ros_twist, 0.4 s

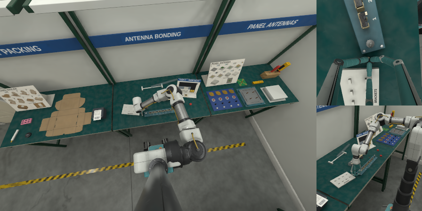R 490 111 12, 0 0 -100, -69 72 0, 6, tips 0 -9 200, 8 5 199, -8 5 200. Base. Camera 40 -12 1159, 41 -6 -91, -16 -99 0

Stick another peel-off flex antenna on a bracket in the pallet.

twist: {linear: {x: -0.020, y: -0.001, z: -0.002}, angular: {x: 0.00, y: 0.00, z: -0.44}}
gripper: {position: 0.006}
thumb: {thumb_x: 0.000, thumb_y: 0.000, thumb_z: 0.000}
index: {index_x: 0.000, index_y: 0.000, index_z: 0.000}
middle: {middle_x: 0.000, middle_y: 0.000, middle_z: 0.000}
cmd_vel: {linear: {x: 0.000, y: 0.000}, angular: {z: 0.000}}
